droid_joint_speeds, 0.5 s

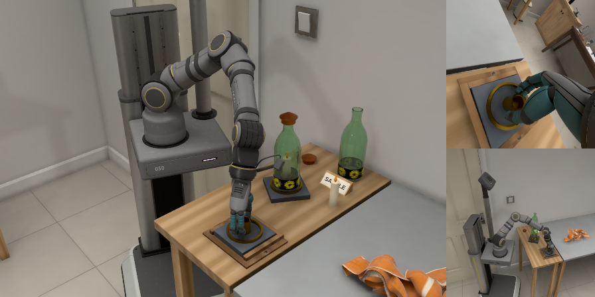R joints -61 53 -62 93 35 45 37, 537 106 52, -17 14 -98, 73 -64 -22, 39, tips 12 13 105, 20 65 105, 6 65 106. Torso joints 501. Base. Camera 1392 -170 774, -84 23 -50, 28 96 -4

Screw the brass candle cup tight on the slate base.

[1.08, -0.46, 1.14, 0.00, 0.23, -0.14, -2.51, 0.51, 0.000, 0.000, 0.000, 0.000, 0.000, 0.000, 0.000, 0.000, 0.000, 0.000, 0.000, 0.000, 0.000]
